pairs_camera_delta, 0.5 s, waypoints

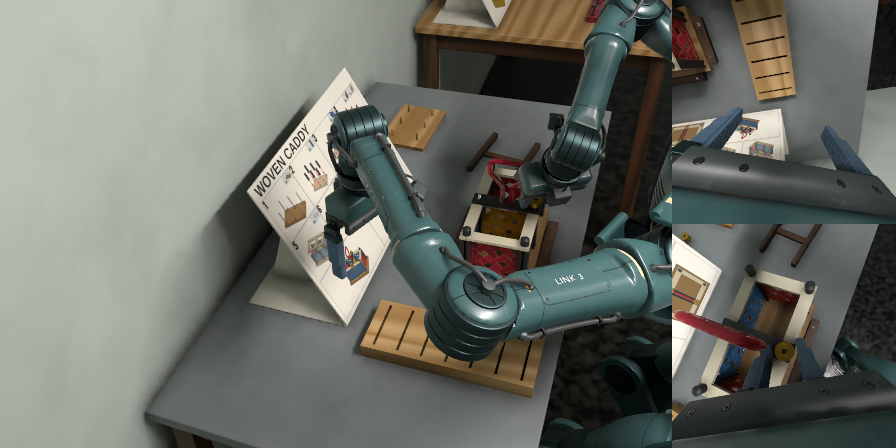R 355 -45 1314, -4 34 94, 98 -18 11, 33. L 47 37 1115, 8 77 64, -69 50 -52, 110. Base. Camera 954, -8 -77 -63

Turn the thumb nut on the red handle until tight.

R: position x=+0 y=+0 z=+1 rotation rx=-4.3 ry=-44.5 rz=-36.6 | L: position x=+0 y=-1 z=+0 rotation rx=+0.0 ry=+0.0 rz=+0.1 | base forward=+0 left=+0 turn_left=+0.0
